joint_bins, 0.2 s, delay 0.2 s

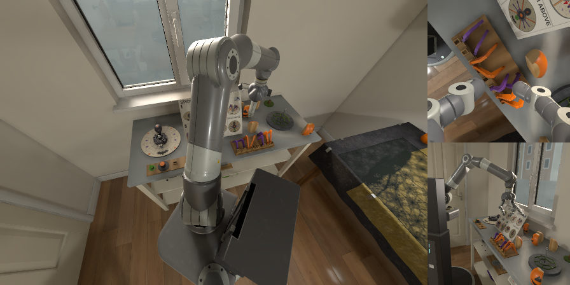R joints 67 30 -31 87 -5 80 -40, 68 -586 275, 1 0 -100, 10 -100 0, 34, tips 0 -30 176, 30 121 160, 0 27 178, -30 125 157. Torso joints 788. Base. Head -63 53. Camera -26 90 829, 27 -54 -80, -89 -45 0

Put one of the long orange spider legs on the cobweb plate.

146 131 145 135 130 113 65 33 128 130 128 128 128 128 128 128 129 128 128 128 128 128 128 128 128 128
